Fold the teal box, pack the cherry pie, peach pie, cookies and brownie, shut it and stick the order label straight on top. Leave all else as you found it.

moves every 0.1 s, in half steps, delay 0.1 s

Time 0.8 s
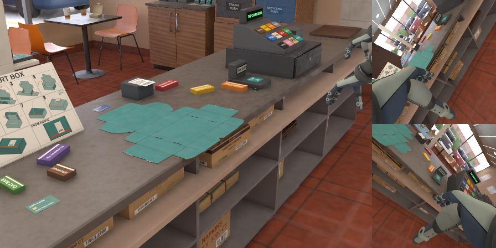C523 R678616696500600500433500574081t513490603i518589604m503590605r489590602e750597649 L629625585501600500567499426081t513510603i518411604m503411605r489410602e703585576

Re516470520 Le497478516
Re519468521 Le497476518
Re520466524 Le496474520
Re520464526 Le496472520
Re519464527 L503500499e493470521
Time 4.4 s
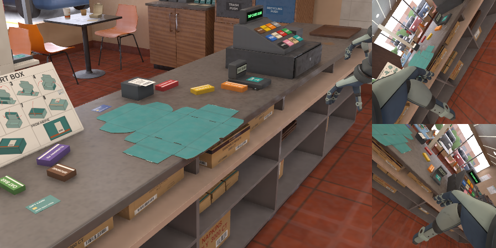C523 R678616696500600500433500574081t513490603i518589604m503590605r489590602e760548678 L629625584501600500567499426081t513510603i518411604m503411605r489410602e682538594

R499498497 B512517506
B517524508
B521531510
L495502496 B526538512
B529543514
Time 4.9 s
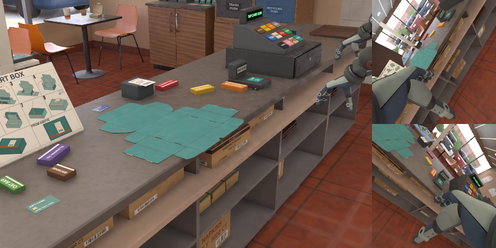C523 R665616693500600500431500573081t513490603i518589604m503590605r489590602e746548676 L618625580501600500569499427081t513510603i518411604m503411605r489410602e670538590

B532548515
B535552516
B538556518
B539558519
B540560519
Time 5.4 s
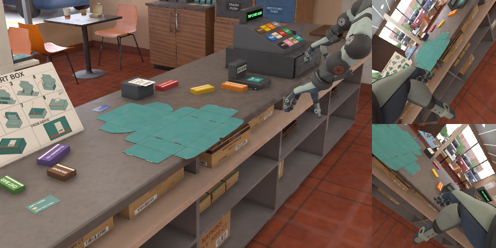C523 R628616683500600500427500569081t513490603i518589604m503590605r489590602e710548670 L588625567501600500573499431081t513510603i518411604m503411605r489410602e639538581

B540561519
B540561519
B540559519
B539557518
B536554518
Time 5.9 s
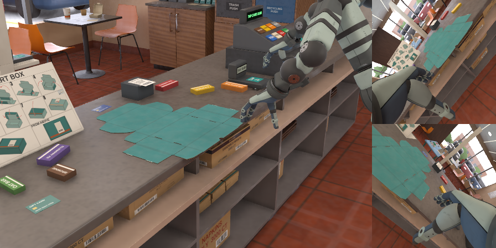C523 R583616667500600500423500564081t513490603i518589604m503590605r489590602e667548660 L551625549501600500577499437081t513510603i518411604m503411605r489410602e602538566

B533551516
B531546515
B528541513
B524535511
B519528509
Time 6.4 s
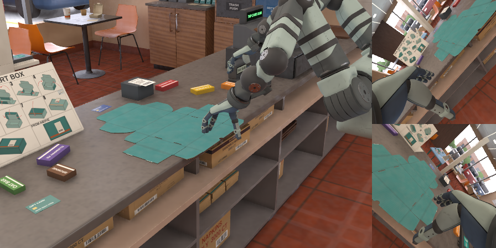C523 R548616651500600500419500559081t513490603i518589604m503590605r489590602e632548650 L523625532501600500581499441081t513510603i518411604m503411605r489410602e573538552

B514521507
B510514505
B505507502
hold
hold
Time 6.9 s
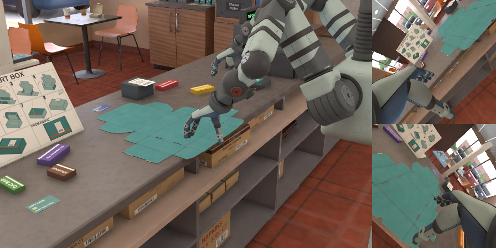C523 R534616645500600500418500557081t513490603i518589604m503590605r489590602e619548646 L512625525501600500582499443081t513510603i518411604m503411605r489410602e562538546

hold
hold
hold
R509516541502500496500t500502501i500498501m500498500r500498500 L472510531497500501500t500498501i500502501m500502500r500503500
R521532585502500494500t500505501i500495501m500495500r500495500 L447516564495500502500t500496501i500505501m500505500r500505500
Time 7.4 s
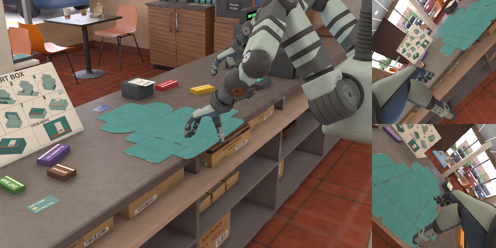C523 R535616645500600500418500557081t513490603i518589604m503590605r489590602e619548646 L512625525501600500582499443081t513510603i518411604m503411605r489410602e561538546

R528542609503500493500t500504501 L436520584493500501500t500496501r500505500
R527542611503500493500t500504500i500495500m500495500r500495500 L437522588493500501500t500496501i500505500m500505500r500505500
R525540604505500493500t500504500i500496500m500495500r500495500 L437522582493500501500t500494501i500502500m500501500e492550560
R524536597505500493500t500510502i500495501m500498500r500494500 L438522576495500502500t500482502i500508502m500504501r500504500e492540544
R524536597505500493500t500502500i500499500m500499500r500499500 L436524575494502504500t500498500i500502500m500503500r500502500e494522519
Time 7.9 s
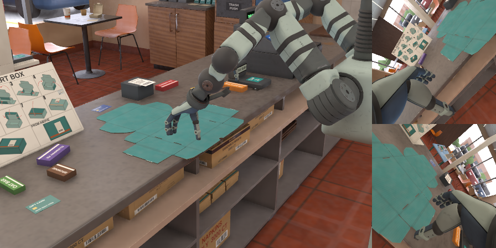C523 R540626671506600503418504557074t513496604i518582605m503583605r490583602e622554656 L496631545501600494582496443075t513505605i518418605m503416605r490417602e559549561

R523538599505500493500t500503500i500496500m500497500r500498500 L435522577494502504500t500499499i500504500m500505500r500504500e489508500
R525540600505500493500m500495500r500496500 L435520577492500503500i500500499m500504500e481506490
R524540602505500493500t500503500i500496500m500495500 L434520579492500503500t500499500m500501500r500504500e471512486
R524540602505500493500t500504500i500497500m500495500r500496500 L434520579494500504500t501481500i500509501m500506500r500503500e464530498
R523540599502500494500t500512500i500494500m500497500 L433522576495500502500t500498500i500502500m500502500
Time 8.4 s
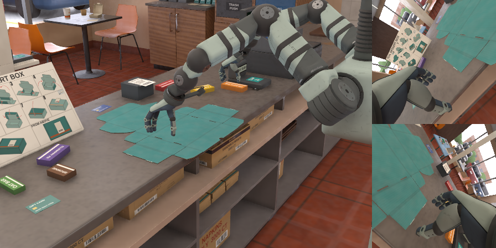C523 R546636698513599507418507557064t513501605i518577606m503578605r490577602e623563663 L478637565499599487582493442065t513499605i518422606m503421606r490422602e556552562

R521542585502500494500t500499500i500500499m500499500 L433522576495500502500t500501500m500501500r500502500
R518548566504500495500t500501500i500499500m500499500 L437524573495500502500t500490498i500507499m500505499
R509554534t500496500i500502500 L448528561495500502500t500503499i500500499m500501499
R504558510 L462538543497500503500m500501500
R503538497 L480550522
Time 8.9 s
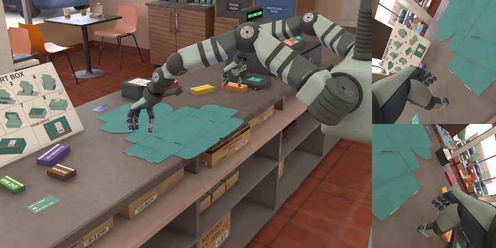C523 R550649718517598509418509557057t513505605i518574605m503575605r490575602e620574667 L461644584498598482582491443046t513487605i518430605m504427605r490424602e545566564

L496554505i500498500
L503536499
hold
R503498497
hold
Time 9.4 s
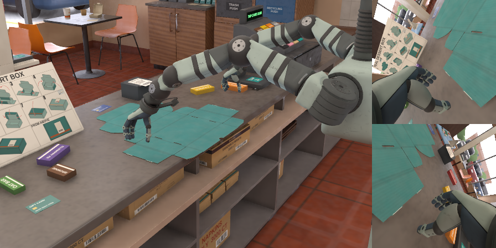C523 R550654718517598509419509557058t513504605i518574605m503575605r490575602e619577668 L458654588497598481582491443058t513496604i518425605m503425605r490425602e541574564

hold
hold
R502498494 L504498495
hold
R504496495
L503498497
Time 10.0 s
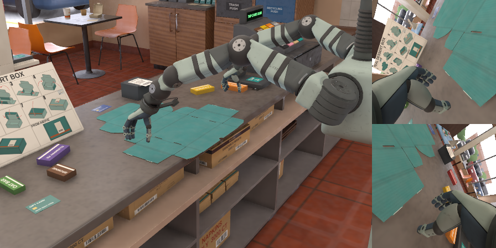C523 R550654718517598509419509557058t513504605i518574605m503575605r490575602e619577668 L459654587497598481582491443058t513496604i518425605m503425605r490425602e542574565

hold
hold
R500512494505498498500 L504514495494500504500
R500536485513498490500 L507544490485502511500
R500556478519498486500 L508568486476502516500
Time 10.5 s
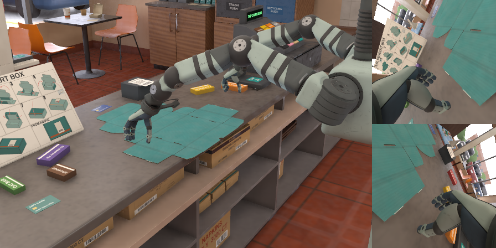C523 R550656717518598512418508557058t513504605i518574605m503575605r490575602e619577667 L459656587495598478582492443058t513496604i518425605m503425605r490425602e542574565

R499562478521496485500 L509574484473502517500
R497552477521496487500 L508566486479502515500
R497542481517498490500 L507552490487500510500
R499534487511500494500 L505534493496500505500
R502526494504500495500 L502518496
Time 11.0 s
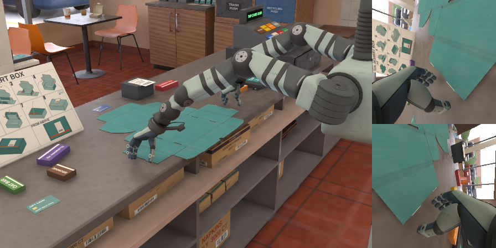C523 R549670713529592528418508557058t513504605i518574605m503575605r490575602e610583663 L460673583484591462582491444058t513496604i518425605m503425605r490425602e546586574

R504516500
R504514500 L501506498
R503510499 L501506498
R503508499i502501500
hold
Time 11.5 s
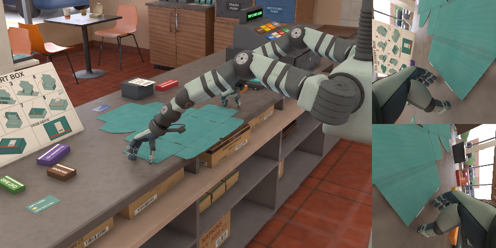C523 R549671712529591530418507557058t513504605i516574605m503575605r490575602e608585662 L460673583482591463582492443058t513496604i517426605m503425605r490425602e546587574

R503506497 Li501499501
L503504497
Ri503502501
hold
Li501499500
L501506498
Ri503503500
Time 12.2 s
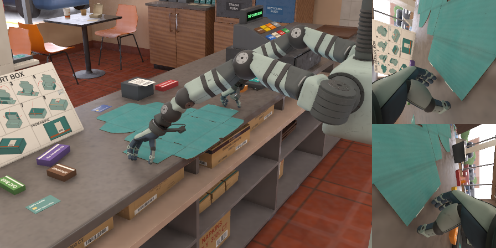C523 R549671713529591530418507557058t513504605i517574606m503575605r490575602e608585662 L460673583482591463582492443058t513496604i517426606m503425605r490425602e546587574

hold
R501508492 L504506502
R497510486 L508508508i501499499
R493510480494498498500 L512510512
R490510476492498499500 L515510515500500496500i502498499
R490510476489498500500i504502500 L515510517500500494500
R491510479488498502500 L515508517503500493500e491498492
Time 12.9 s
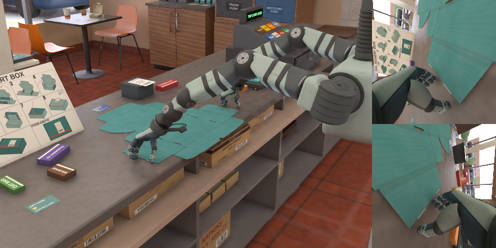C523 R548671710529591529418508557059t513504605i517576605m503575605r490575602e607585661 L461673585483591462582492444058t513496604i516425605m503425605r490425602e547587575

R493510482488498503500i504500500 L515508515506500492500i503500501e489496491
R494510484484500506500 L515508515507500490500i504500501e491494490
R494508484478500510500i505499500 L513508516511502489500
R497506486475498513500 L512506514517502485500i505501501
R497506488472498514500i506499500 L512506512520502483500
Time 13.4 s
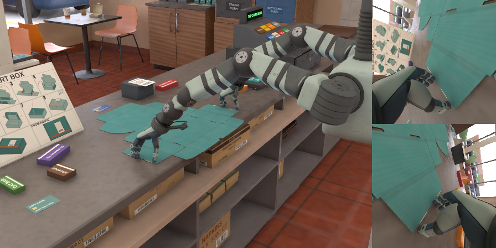C523 R547671708523595520419508558059t513504605i514576605m503575605r490575602e610584663 L463673588487593466583492445058t513496604i514425605m503425605r490425602e546585574

R497504488472498514500i507498500 L511504511523502482500i506501501
R497504488477496512500i507497501 L509504510524504480500i507501501
R495502485483494508500 L509504508524504480500i508502501
R494498484488494503500i508496501 L511502509520504484500
R494496484i508495501 L511500511513506490500i509502500
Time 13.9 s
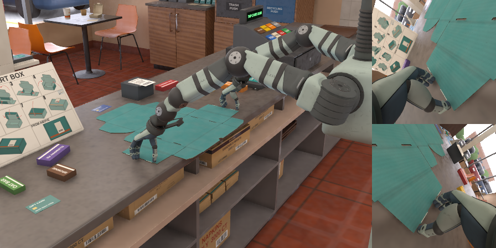C523 R547671709513599503419508558060t513504605i515577605m503575605r490575602e617585669 L463673587500599484584491446058t513496604i514424605m503425605r490425602e539582565

R492494483 L512498514i509503500
R492492483i509495501 L513496514502506494500i509503500
R492490483497494503500 L515492515i509503500
R493488482 L515490517i509503500
R491486481i509499500 L515490517i510503500
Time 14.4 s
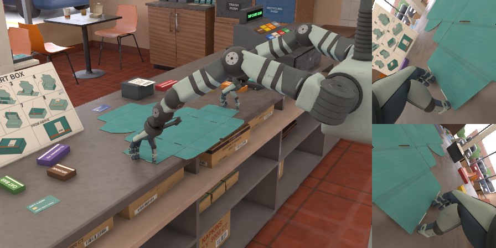C523 R547671709513599501420510559057t513504605i516573606m503575605r490575602e617584669 L463673587504599487584490447058t513496604i515425605m503425605r490425602e538581563

R490484483 L513492516
R490484483i509500499 L513490516i510503500
R490484483 L513488516
R490480483497492501500 L515486517i509502501
R487474479501492498500i508501500 L515486515i509502501
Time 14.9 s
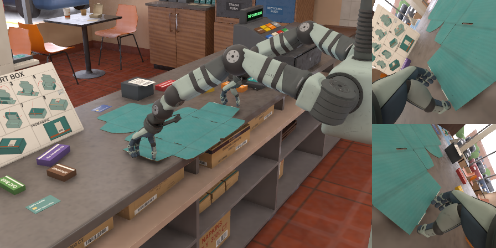C523 R547667709513599501420509559057t513504605i518572605m503575605r490575602e618582669 L462670587503599487584490447058t513496604i518426605m503425605r490425602e538580563

R485468474503492497500i507502500 L515482517503508499500
R482468471504492495500i507503500 L517476520500508500500i508502500
R481470468504492495500 L520472524496508500500
R479476467504494495500i507504500 L521474526495508502500
R482484471502494496500i506504501 L522476529495508502500i506501500
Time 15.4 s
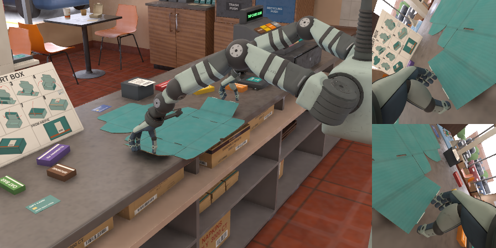C523 R546660707516598507419509558057t513504605i519572605m503575605r490575602e616577666 L463664588501599485584491446058t513496604i519426606m503425605r490425602e541576564

Ri506505501 L524480532493508501500
L521488528
Ri505506500 L516498520i505501500
Ri505506499 L512506514i505500500
Li504500500
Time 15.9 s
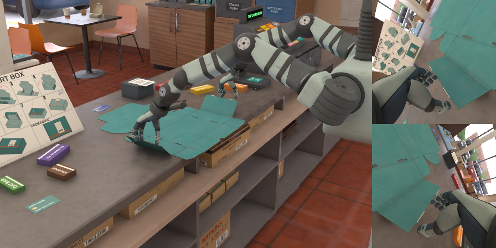C523 R545657705518598510419509558057t513504605i519573606m503575605r490575602e614575664 L466658592497598481583492445057t513496604i520426605m503425605r490425602e545573568

Ri505507499
R491504485 L511510509500504496500i504499500
R484496476i505508499 L519502521i504499500
R476488464i505508499 L527492533i503499500
R471484460i505509499 L529488538i504498500
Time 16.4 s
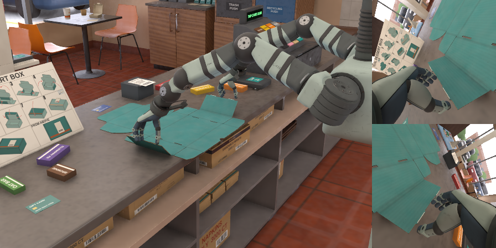C523 R544656704518598510419509558057t513504605i518573605m503575605r490575602e614575663 L466658592497598480583492446057t513496604i519427605m503425605r490425602e546572569

R476486464 L524490532
R486480481i505509500 L511484515
R496472498498494499500 L500474500500506496500i503498501
R502474512504480506500i499500500 L491474492504520506500i499499500
R505486513510462513500i496494500e543498531 L491486490509538515500i496501500
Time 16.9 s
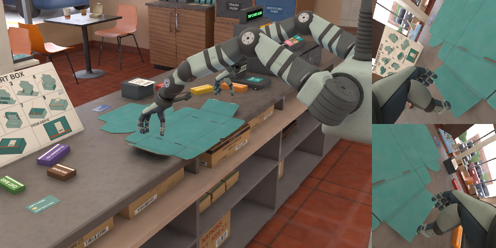C523 R539651699517598509418510556062t513504605i522582605m503575605r490575602e613571660 L469653598498598480582490444058t513496604i522424605m503425605r490425602e549569570

R505498513515450517500i496493500e546512539 L491498492509550519500
R503506514516448518500 L487504495510554522500i497501500
R497510516515448517500i499498500 L482508497510554522500
R493510517515446517500 L480510496511552520500
R496508516514446519500 L481510494511552520500
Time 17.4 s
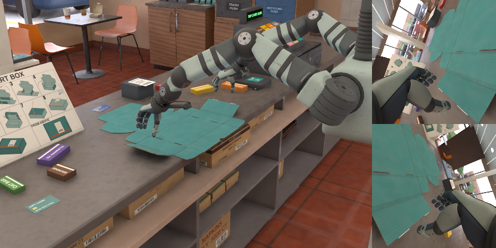C523 R539650704497597524402493518058t513504605i518575605m503575605r490575602e625572669 L465652597476597494552508415058t513496604i518425605m503425605r490425602e544569564

R498506514516446520500t500499499i500499500m500499500r500499500 L483508493510554522500t500499500i500501500m500501500r500501500
R499506517516448520500t500500499i500498501 L483506493510554522500
R499508517516448518500t500508500i499493500m500497500r500497500 L483508495511552520500t500498500
R500518515513456514500t500502500i500498500m500498500 L485520494510544517500t500496500i500501500r500502500
R501530513509466510500t500508500i500497500m500498500r500496500 L489532491507534514500t500489500i500506500m500503500r500505500
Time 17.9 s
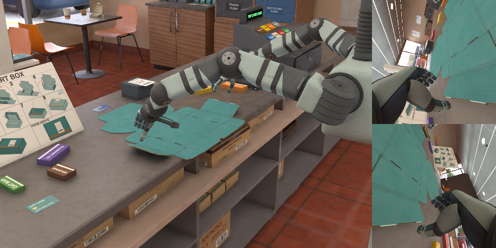C523 R537652709469590529408478469056t513505604i518572606m503574605r490574602e630582675 L459654598462590518504522402056t513495604i517426605m503426605r490425602e531582552

R505546509506480507500t501519497i500491499m500494499r500497500 L494546489505520509500t500497500i500502500r500503500
R507558503t500502500i500497500m500497500 L499558491t500496500i500502500m500502500r500504500
R507558494t500499500i500498500m500496500r500496500 L507558499t501484497i500509499m500506499r500504500
R501550487t499496501i500499500m500500501r500499500 L512548503t500498500i500503500m500503500r500503500
R493526480m500496500r500496500 L519526512t499499500i500505500m500505500r500505500
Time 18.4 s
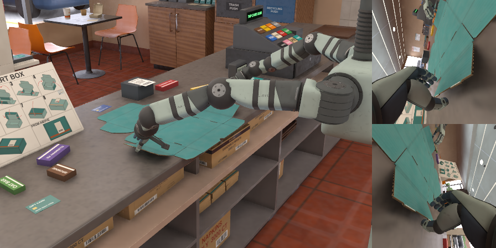C523 R537664711460587527415476453040t513514604i518566605m503569605r490570602e628596676 L457667596460587528487525404043t513486604i517431605m504430605r490431602e525600543

R488504471t500504500i500498500m500499500r500494500 L524504521t499504501i500503500m500505500r500505500
R485486468t501517497i500491499m500495499r500493500 L527486524t500499501i500505500m500505500r500505500
R488480471t500499500i500498500m500498500r500499500 L527478524t500500501i500505500m500505500r500505500
R490480472i500496500m500495500r500498500 L524480521t501500500i500504500m500505500r500505500
R491484479i500497501m500496500r500495500 L518484514i500505500m500505500r500505500
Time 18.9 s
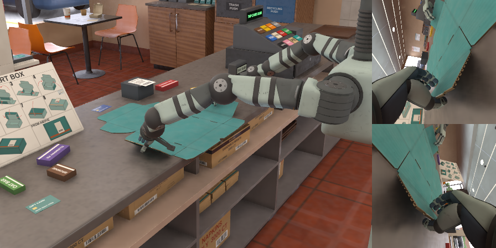C523 R534666705459587528415475453028t512521603i518559605m504564605r490563602e626594675 L461668601459587528487525404035t511485605i517439605m504437605r490437602e527596549

R494486482m500495500r500495500 L516488509i500505500m500505500r500505500
R496486483t501500500i500496500m500495500r500495500 L516488509t502496500i500501500m500501500r500504500
R496484483m500496500r500496500e502496501 L516486509t503484497i500506498m500502499r500504500
R496486483t502507500i500496499m500499500r500495500e500498500 L516486509t504473493i500511496m500505498
R500490489t503520496i500490497m500497498r500495500 L511490505t505467488i500516494m500508497
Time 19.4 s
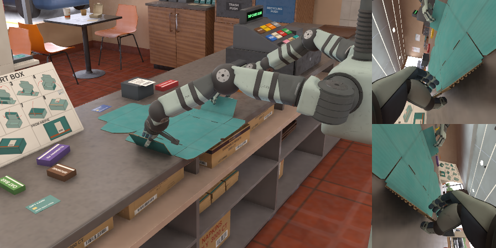C523 R532662701459587528415475453031t511513604i518556605m504558605r490557602e626590675 L465664604459587528487525404027t511483604i517444605m504442605r490444602e529591553

Rt504534489i499483494m500493497 Lt504470485i499516493m500509496
Rt505539482i499480491m500490496 Lt504475486i499512495m500508497r500507498
Rt504527486i499486493 Lt505474485i499514494m500511497
Rt505525486i499484493m500491498r500492497 Li501515494
Rt506526486m500491498 Lt507472483i500515493m501511496
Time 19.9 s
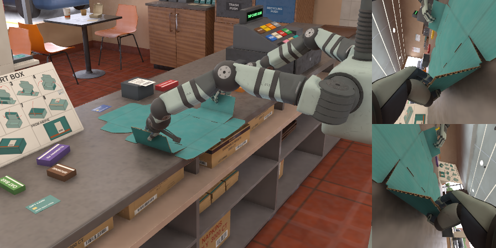C523 R532661700459587528415475453001t512534600i517544602m503551602r490554603e627589675 L466663605460587528486525404001t511466600i517456601m503449603r489445602e530590554

Rt507527484i500482491m500490497 Lt508470481i498514494m501512496r501507498
Rt507530482i499482491m501490497 Lt508469481i500516493m501512496
Rt508532480m501489496 Lt508468480i499516492
R503498499500502500500i498482491 Lt508468479m500512495
hold
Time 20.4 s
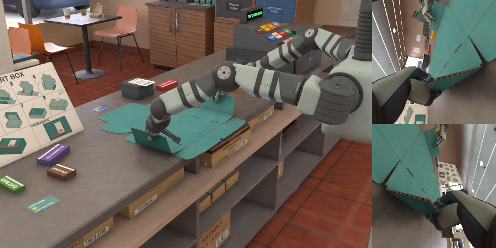C523 R531661700459587527416475452000t511532602i517541603m504548604r489551602e627589675 L466663605460587529486525404000t511467602i517458603m504451604r490447602e530590553

hold
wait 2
R502500501 Lt509467478r500505498
Rt508533479i498481489m500489495r501496499
hold
L503498499
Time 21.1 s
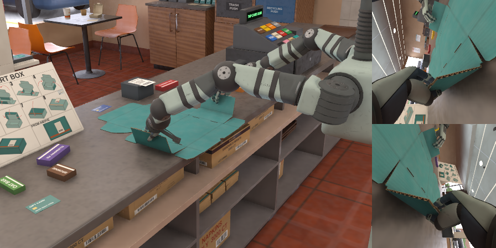C523 R531661700459587527416475453000t511532602i518541604m504548604r490551602e627590675 L466663605460587529486525404000t511466602i518458603m505451605r490447602e530590553

R503484497503502503500 L503484497501498503500
R506454496507502509500 L506454496505498509500
R511422494510502513500 L512422492507498514500
R518402488509502510500 L519402486508498512500e528430516
R531402478506502507500t509533478i498481488m500489493 L532404476
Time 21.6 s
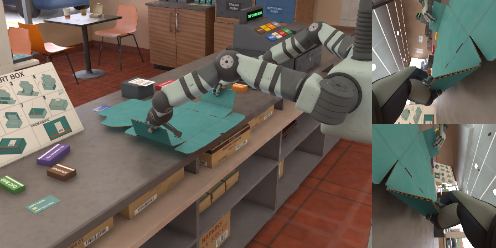C523 R532651699453583531417471452000t511532602i518541604m504547605r490551602e631584676 L467653605454583532484528405000t511466602i518458603m505451605r490447602e532582555

R552422465 L551422463501498503500t510467478i498516491m499513494r500504499
R568448453 L567450450e538430503
R581474443 L580476440e529434484
R572492448 L572494448e518446473
R541498470 L541500470e508472482
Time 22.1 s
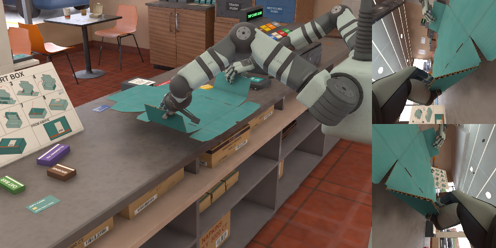C523 R548636689451581532418470451000t512532602i518541604m506547604r490551602e649569675 L482638594453581534484530406000t511466602i518458603m504451605r490447602e541563555

hold
hold
Rt510534478r500497500
R501510498500500500500 L501512498e494504498
R501532498501500498500 L501534498t511467477m500513493e481516488
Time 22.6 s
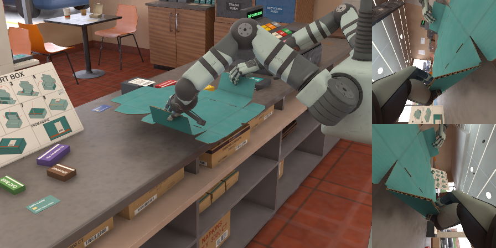C523 R550637687452582532418471451000t512532602i518541604m506547604r490551602e654568675 L485639593453582534484529406000t511466602i518458603m504451605r490447602e542559553

R497552501499502497500i498480488m498489494r500496499 L498554499498498499500e473532491
R492562503499502497500 L493562501497498497500
R491562505499502497500 L492562503
R493560506499502497500i498481488m502489494 L494562504497496497500
R498554504498502495500 L497554501497496497500
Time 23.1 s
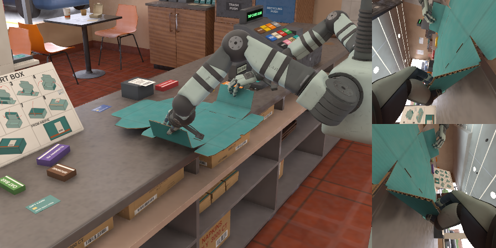C523 R549651688453583530418472451000t511531602i517540603m501548604r489550603e647575677 L483653593455583532484528405000t512466602i518458603m505451605r490447602e536567551

R503546499498504495500 L501546498497496497500
R503534497498504495500t506521490i499489494m502494497r500498500 L502534496497498497500t507479490i499510495m499508496r500502500
Rt500502500i500499500m500499500r500499500 L502516496t501498500i500501500m500501500r500501500
Rt499500500i500501500m499501500r500501500 Lt500501500i500499500m500499500r500499500
R502498496t500499500
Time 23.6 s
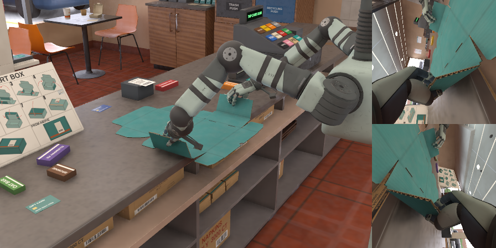C523 R549660688456585528416473452002t512530603i517541604m502548604r489550603e642580678 L483662593458585530486527405001t512468603i520458603m504451605r490447603e533575552

Ri500500499m499502500r500501500 Lt500500499i499499500m500498500r500498500
Rt500500499i500501499m499502500r500502500 Li500499500m500498500
Rt501497499i500504500m499505500r500505500 Lt500502499i500496500m500496500r500496500
Rt501495501i500511501m500504501r500505499 Lt501502500i500496500r500498500
Rt502494502i500511502m502503501r500502499 Lt501502500r500499500
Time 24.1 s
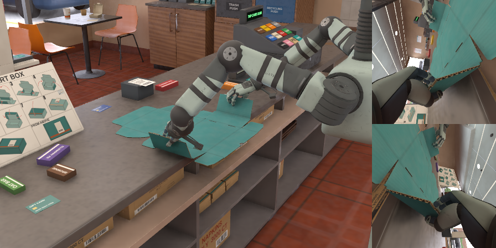C523 R549660688457586529416474452008t511527602i518544603m500552604r489554603e642580678 L483662594457585530486527405007t512471602i519454603m505447605r490444602e533575552

Rt502495502m502502501 Li500499500r500502500
Rt502496502
Rm501501500
Rt501500500 Lt500500499
hold
Rt501502499 Lt500499499
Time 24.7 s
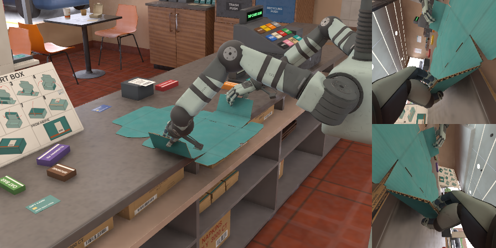C523 R549660688457586529416474452022t513520605i518554605m503554605r489555602e642580678 L483662594457585530486527405011t512472602i519452603m505446605r490445602e533575552

R506490507t500498500i500504500m500504500r500503500 L496492490498500499500t501505501i500492501m500496500r500495500
R517474522497500497500t500494500i500508500m500507500r500507500 L485474474497500497500t501511502i499487502m499492500r500492500
R530452537496500494500t500489500i500511500m500510500r500510500e535480500 L477452458497500497500t501517503i499484502m499489500r500489500
R546432541t500486499i500512500m500511500r500511500 L478434443497500497500t501520502i499485501m499488500r500489500
R558428518t500484499i500511500m500511500r500511500 L502432438t501521500i499486500m500488500r500489500
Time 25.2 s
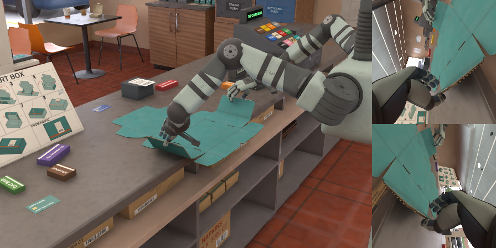C523 R552656693459587527416475453033t513515605i518561605m503561605r489561602e646577678 L480658589459587529487525404030t513482603i518441605m504439605r490438603e533572549

R563442468i500511500m500511500r500511500 L547442446t500513500i500487500m500488500r500489500e521438470
R547466424495502496500t499491500i500511500m500512500r500512500 L564466442503494493500t499508500i500488500m500489500r500489500e518444462
R515492402489506489500t500493500i500511500m500512500r500512500 L538498421508484477500t499506500i500489500m500489500r500488499e493474425
R487508392485508483500t500492500i500511500m500512500r500510500 L506522398510476465500t499507500i500492500m500489500r500489499e473506406
R471514388486510481500t500492499i500511499m500511500r500511500 L490534389513472460500t500508499i500490499m500489500r500492500e471524405
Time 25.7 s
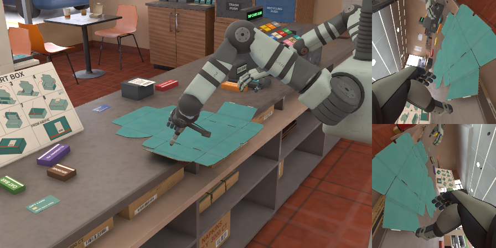C523 R564644684462589525414476455068t513498604i518578605m503578605r489579602e660568675 L488646573464589528494528404069t513503604i518421605m504421605r489421603e535559537

R472514386486510481500 L490532389513472460500r500494500e478526397
R480514389484508480500 L497528390513472460500r500496500e486528394
R483512391484508482500 L503518410510478467500
R485512392484510482500t500499500 L507510453505488483500
R482514395484510482500
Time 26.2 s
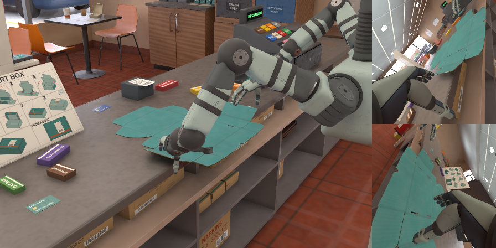C523 R558649654480597515407486466081t513490603i518589604m503589605r489590602e644560669 L487654546489594532528534410081t513510603i518411604m504410605r489411602e530565511

R478516397484510482500
R477516395484510482500
R479514391485510483500
R485510411488508486500
R496504453
